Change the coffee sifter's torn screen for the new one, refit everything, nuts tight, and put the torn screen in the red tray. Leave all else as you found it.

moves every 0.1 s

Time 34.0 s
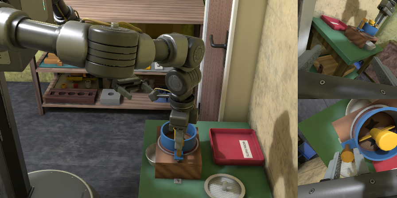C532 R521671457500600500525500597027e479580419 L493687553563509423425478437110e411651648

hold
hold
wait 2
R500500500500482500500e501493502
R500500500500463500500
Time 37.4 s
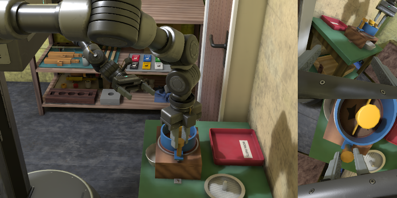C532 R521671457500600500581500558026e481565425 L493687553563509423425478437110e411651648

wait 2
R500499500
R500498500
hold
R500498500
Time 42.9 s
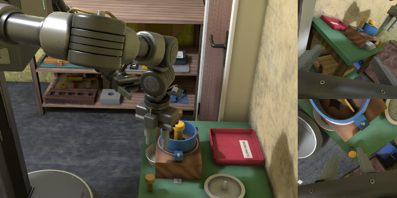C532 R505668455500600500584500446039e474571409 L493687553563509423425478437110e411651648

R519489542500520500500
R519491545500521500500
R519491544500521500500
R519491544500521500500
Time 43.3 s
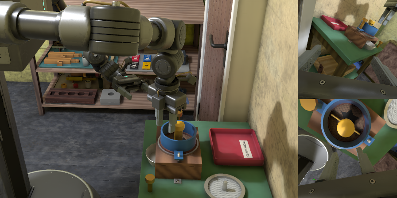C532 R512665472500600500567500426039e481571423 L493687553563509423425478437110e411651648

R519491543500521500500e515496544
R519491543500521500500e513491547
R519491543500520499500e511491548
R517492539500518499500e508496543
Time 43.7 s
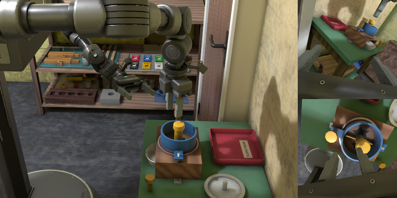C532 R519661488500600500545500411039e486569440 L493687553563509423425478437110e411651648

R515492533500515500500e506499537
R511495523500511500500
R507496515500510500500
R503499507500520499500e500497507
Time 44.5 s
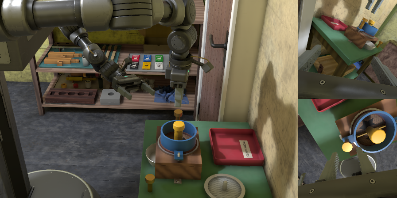C532 R523659496500600500470500405039e487568452 L493687553563509423425478437110e411651648

R499500500500558500500e500501500
R499499500500558500500e500498501
R499500500500558500500
R500500500500558500500e500500501
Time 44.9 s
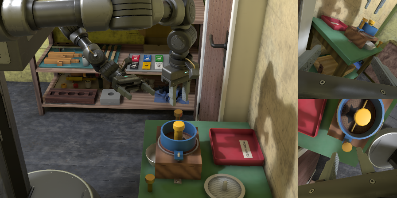C532 R523659497500600500413500450039e487568452 L493687553563509423425478437110e411651648

R500500500500558500500e500501500
R501500499500558500500e500498502
R500500500500558500500e500499501
R500500499500558500500e500499501
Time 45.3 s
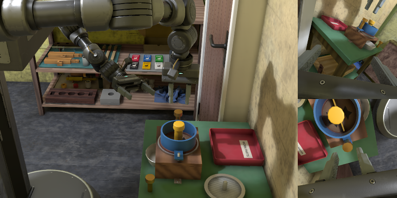C532 R523659496500600500403500523039e487568452 L493687553563509423425478437110e411651648

R499500500500558500500e500501500
R500499500500558500500e500500500
R499500500500558500500e500502500
R500500500500558500500e500500500
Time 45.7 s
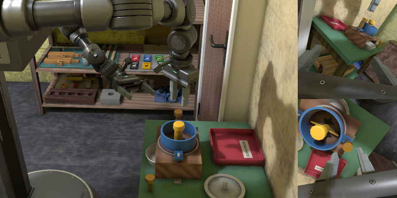C532 R523659496500600500444500583039e487568452 L493687553563509423425478437110e411651648

R500500500500556500500
R500500500500550500500
R500500500500540500500
R500500499500524500500
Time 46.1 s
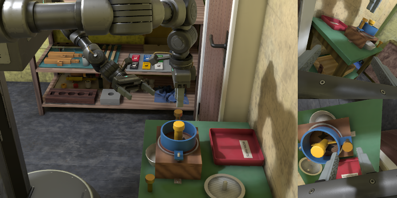C532 R523659496500600500502500600039e488571451 L493687553563509423425478437110e411651648

hold
R500500500500502500500
hold
hold
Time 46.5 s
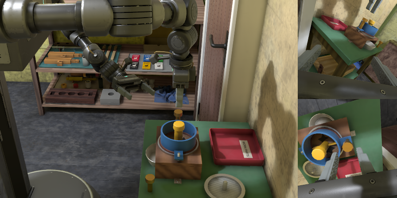C532 R523659496500600500506500600039e488572451 L493687553563509423425478437110e411651648

R500503500
R500508500e500502503
R500517500
R500523500
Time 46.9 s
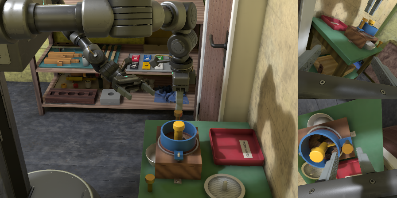C532 R523662496500600500506500600039e488573452 L493687553563509423425478437110e411651648

R500523500
R500520500
R500514500
R499511500
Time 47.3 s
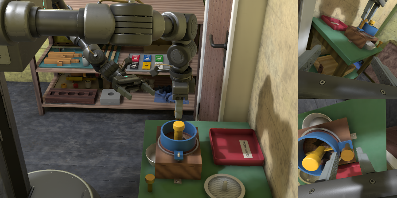C532 R523670497499600500506500600039e488578453 L493687553563509423425478437110e411651648

hold
R500502500
hold
R500500500500500500460
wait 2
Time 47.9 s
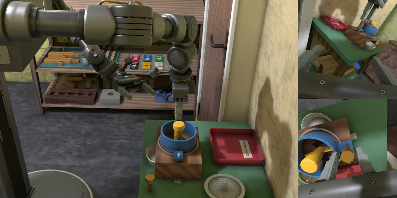C532 R523671496500600500506500600039e488579453 L493687553563509423425478437110e411651648

hold
hold
hold
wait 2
R500500500500483500500
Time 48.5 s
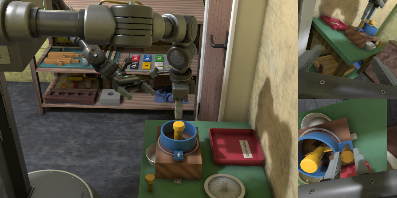C532 R523671496500600500506500600026e488579453 L493687553563509423425478437110e411651648

R500500500500465500500
R500500500500448500500e501486505
R500500500500443500500
R500500500500440500500
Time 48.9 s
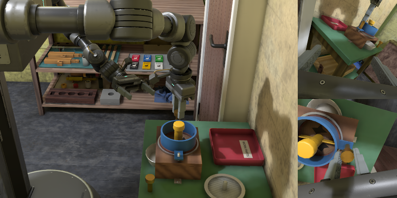C532 R523671497500600500453500588026e488575454 L493687553563509423425478437110e411651648

R500500500500440500500e500484506
R500500500500439500500
R500500500500439500500
R500500500500439500500e499491503
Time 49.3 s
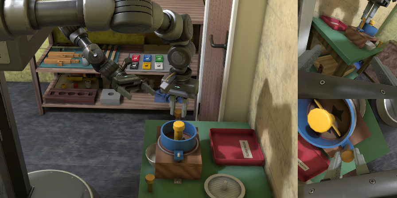C532 R523671497500600500408500539026e488570457 L493687553563509423425478437110e411651648

R500500500500439500500e500498499
R500500500500440500500e500501498
R500500500500439500500
R500500500500439500500e500500500
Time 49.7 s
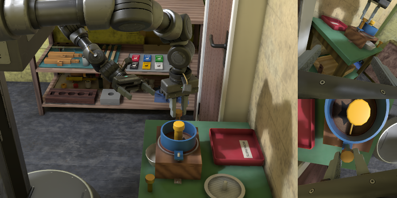C532 R523671497500600500407500463026e488569457 L493687553563509423425478437110e411651648

R500500500500439500500e500501498
R501500500500439500500
R501500500500440500500e500500500
R501500500500439500500e500501499
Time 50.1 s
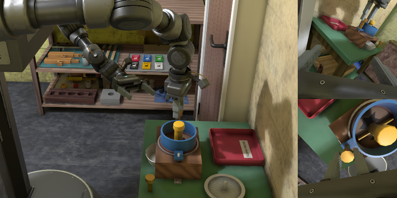C532 R523671497500600500470500405026e488568458 L493687553563509423425478437110e411651648

R501500500500440501500e500500499
R501500500500439500500e500499500
R501500500500440500500e500500499
R501500500500440500500e500499501
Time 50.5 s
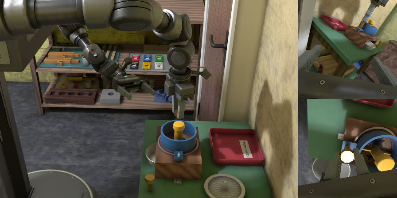C532 R523671496500600500546500411026e488569457 L493687553563509423425478437110e411651648

R501500500500439500500e500500501
R501500500500439500500e500500500
R500500500500439500500e500501500
R500500500500440500500e500501500
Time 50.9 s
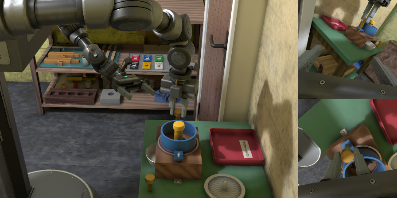C532 R523671496500600500595500469026e488568457 L493687553563509423425478437110e411651648

R500500501500439500500e500501501
R500500501500439500500e500498502
R500500501500441500500
R500500501500448500500
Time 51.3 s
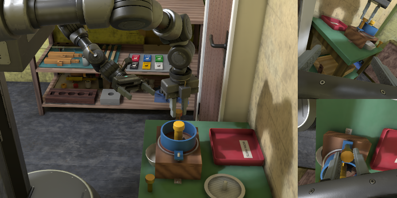C532 R523671496500600500589500545026e488568458 L493687553563509423425478437110e411651648

R500500500500459500510
R500500500500475500508
hold
hold
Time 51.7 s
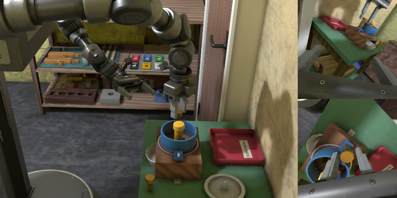C532 R523671497500600500566500575035e487565459 L493687553563509423425478437110e411651648

R500500500500503500500
R500500500500517500500
R500500500500534500500
R500500500500549500500
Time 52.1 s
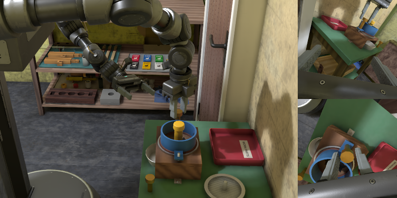C532 R523671497500600500579500561034e487566459 L493687553563509423425478437110e411651648

R500500499500557500500
R499500499500559500500
R500500500500560500500
R500500500499560500500
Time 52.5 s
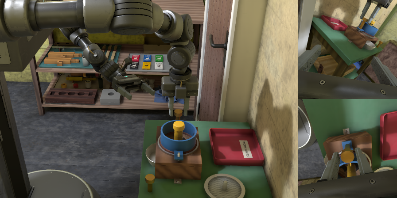C532 R523671496500600501600500492034e488572455 L493687553563509423425478437110e411651648

R500500500500561500500
R500500500500560500500
R500500500500560500500
R500500500500560500500e500508498
